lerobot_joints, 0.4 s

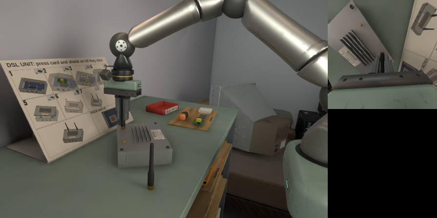R joints 18 48 42 83 -34 62 -68, 634 76 94, 0 0 -100, 99 14 0, 14. Torso joints 477. Base. Camera 228 651 322, 39 -88 -28, -91 -42 4
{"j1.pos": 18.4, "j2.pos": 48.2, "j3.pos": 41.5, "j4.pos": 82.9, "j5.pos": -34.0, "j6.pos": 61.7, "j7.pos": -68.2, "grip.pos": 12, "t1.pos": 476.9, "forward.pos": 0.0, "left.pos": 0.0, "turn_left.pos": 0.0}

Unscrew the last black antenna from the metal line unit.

{"j1.pos": 24.3, "j2.pos": 52.9, "j3.pos": 52.9, "j4.pos": 83.0, "j5.pos": -43.9, "j6.pos": 66.1, "j7.pos": -117.5, "grip.pos": 0, "t1.pos": 476.2, "forward.pos": 0.0, "left.pos": -0.1, "turn_left.pos": 0.0}
